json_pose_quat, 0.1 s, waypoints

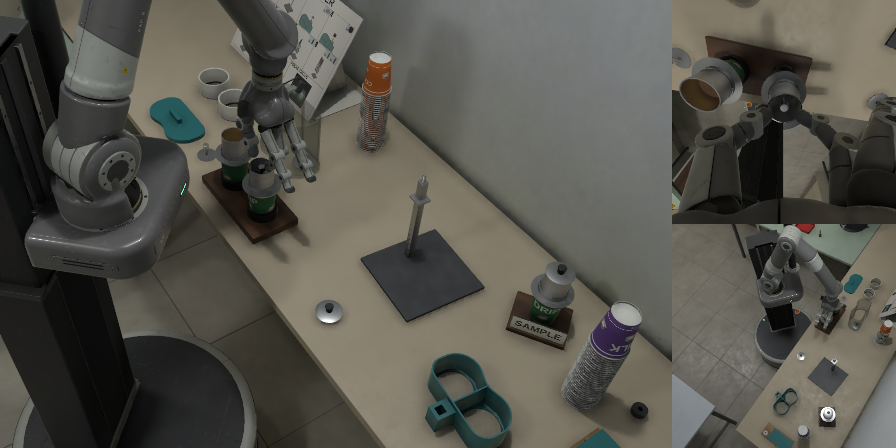R 264 308 194, -5 -9 -99, 78 -63 1, 31, tips 0 -28 176, 30 121 161, 0 26 178, -30 124 157. Base. Camera 530 -823 1217, -6 69 -73, 99 15 6
{"arm": {"position": [0.264, 0.308, 0.194], "rotation": [0.027, 0.901, 0.431, -0.043], "gripper": 0.031, "thumb": [0.000, -0.028, 0.176], "index": [0.030, 0.121, 0.161], "middle": [0.000, 0.026, 0.178], "ring": [-0.030, 0.124, 0.157]}, "base": [0.000, 0.000, 0.000]}

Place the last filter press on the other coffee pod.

{"arm": {"position": [0.242, 0.332, 0.220], "rotation": [0.028, 0.901, 0.430, -0.044], "gripper": 0.030, "thumb": [0.000, -0.027, 0.176], "index": [0.030, 0.126, 0.156], "ring": [-0.030, 0.124, 0.158]}}
